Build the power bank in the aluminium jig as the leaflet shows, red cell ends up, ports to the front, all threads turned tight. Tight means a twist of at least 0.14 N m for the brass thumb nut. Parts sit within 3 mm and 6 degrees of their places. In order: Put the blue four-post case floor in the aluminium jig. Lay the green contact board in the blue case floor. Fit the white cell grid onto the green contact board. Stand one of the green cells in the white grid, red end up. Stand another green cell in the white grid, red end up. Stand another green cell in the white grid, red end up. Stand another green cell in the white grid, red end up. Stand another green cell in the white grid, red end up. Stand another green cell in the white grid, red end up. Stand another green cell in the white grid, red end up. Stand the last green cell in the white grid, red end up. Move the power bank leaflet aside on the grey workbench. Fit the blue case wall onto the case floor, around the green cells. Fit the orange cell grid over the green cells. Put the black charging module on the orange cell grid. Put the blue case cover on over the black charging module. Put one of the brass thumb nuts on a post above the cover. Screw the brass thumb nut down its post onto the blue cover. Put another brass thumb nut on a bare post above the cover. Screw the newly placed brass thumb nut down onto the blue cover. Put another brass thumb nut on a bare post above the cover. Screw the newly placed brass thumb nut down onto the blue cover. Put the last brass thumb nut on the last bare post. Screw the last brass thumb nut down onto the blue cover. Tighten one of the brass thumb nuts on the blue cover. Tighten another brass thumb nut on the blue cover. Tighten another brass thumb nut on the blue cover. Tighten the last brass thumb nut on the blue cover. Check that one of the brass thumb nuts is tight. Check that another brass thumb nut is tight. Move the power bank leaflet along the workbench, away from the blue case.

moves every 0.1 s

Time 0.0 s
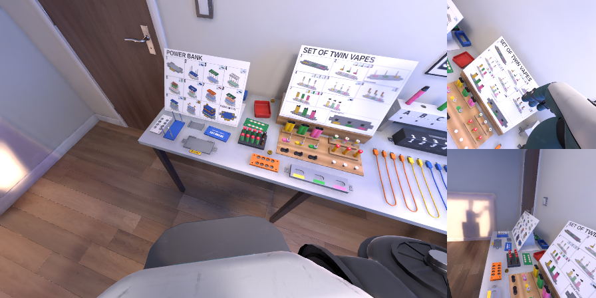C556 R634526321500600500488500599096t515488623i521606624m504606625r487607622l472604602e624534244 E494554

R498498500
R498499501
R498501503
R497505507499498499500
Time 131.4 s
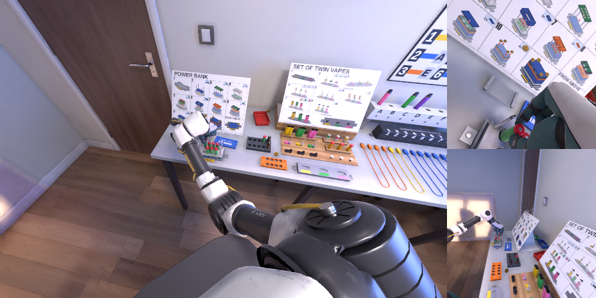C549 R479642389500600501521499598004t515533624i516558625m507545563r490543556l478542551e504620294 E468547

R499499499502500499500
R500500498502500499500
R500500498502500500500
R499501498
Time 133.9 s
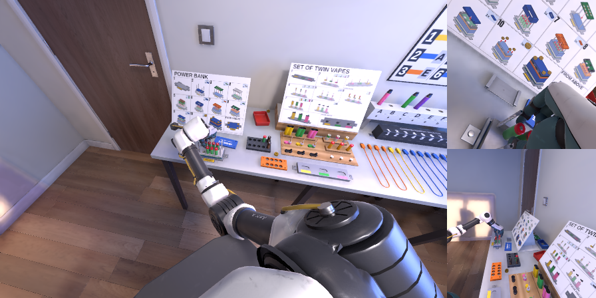C549 R479646389501600504521496598010t515529624i515563626m507545563r490543556l478541551e505621292 E468547

R500493499t500499500i500503500m499499508r500498507l501498506
R502480500m499500505r500500504
R509467501501501500500r500500503l500499503
R522462503500502500500t500499500m500500502r500500502l500500502
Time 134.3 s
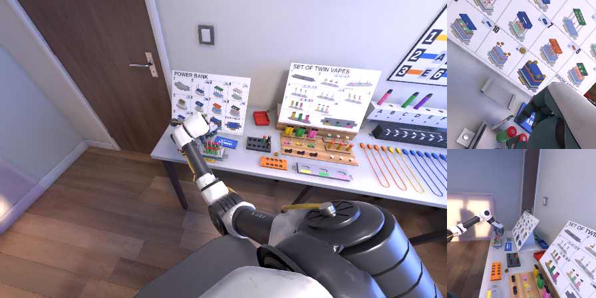C549 R480640389501600505522495598011t515529624i515566626m506544570r490541563l479539557e505620294 E468547

R535466506499503500500m500500502r500500502l500500502
R545479508499504500500m500500502r500500502
R550491508499504500500m500500502
R552496508499505500500m500500502r500499501l500500501
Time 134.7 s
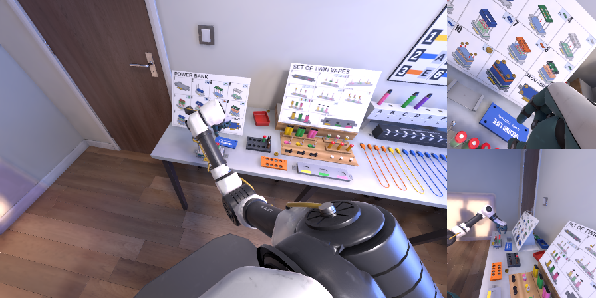C549 R495631392501600504526496597012t515528624i515566626m506543572r490541565l479539559e517620301 E468547

R552496509499505500500m500500502r500499501
R552498509499505500500
R552498509499504500500
R552498508500504500500
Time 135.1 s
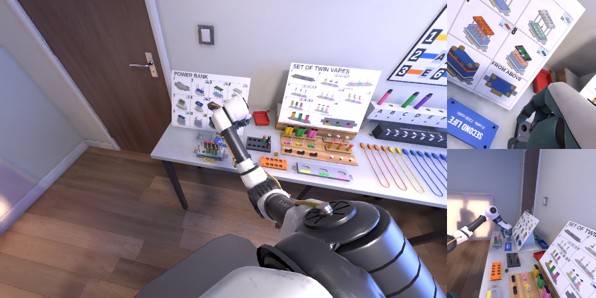C549 R519631397501600502533498594012t515528624i515566626m506543574r490540566l478539560e537620306 E468547

R552497509500505500500
R552498509499505500500
R552498509499505500500
R551500508500504500500
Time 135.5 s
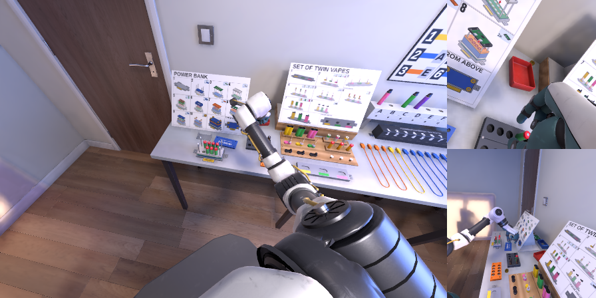C549 R540631401500600501539499592012t515528624i515566626m506543574r490540566l478539560e557614308 E468547

R547507507500504500500
R532523505
R516534502500502500500
R505533500500501500500
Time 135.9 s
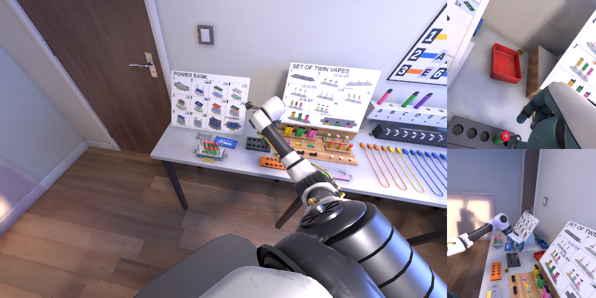C549 R554639404500600500543500590012t515528624i515566626m506543574r490540566l478539560e568610306 E468547

R500525499
R499518499
R499514499
R500507499
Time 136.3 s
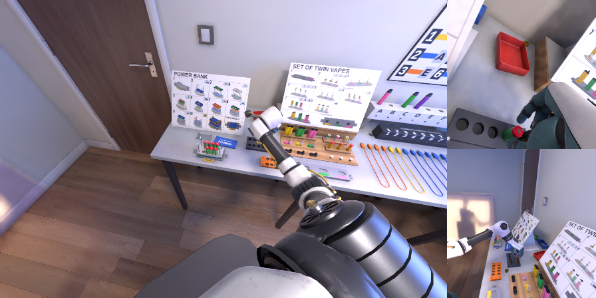C549 R555649404500600500543500590012t515528624i515566626m506543574r490540566l478539560e566613304 E468547

hold
hold
Rt500503500i500496500
Rt500504500i500494500
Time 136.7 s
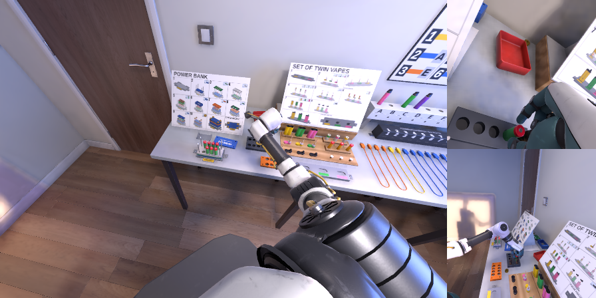C549 R555649404500600500543500590010t515529624i516564626m506543574r490540566l478539560e566614304 E468547

Rt500504500
Rt500504500i500494500
Rt500504500i501494500
Rt500501500i500498499
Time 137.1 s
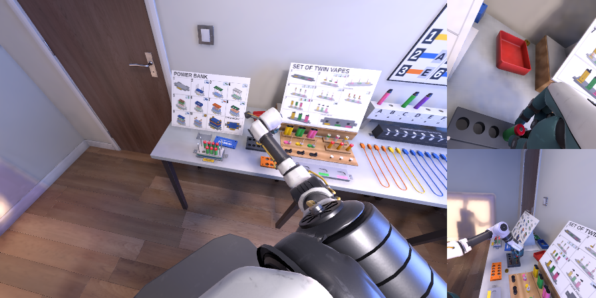C549 R555649404500600500543500590005t515532625i516559626m506543574r490540566l478539560e566613304 E468547

Rt500505499i501494498m500500499r500500499l501500499
Rt501510497i502491496m500500497r500500497l501500497
Rt501512496i502489496
Rm500500497r500500497l501500497
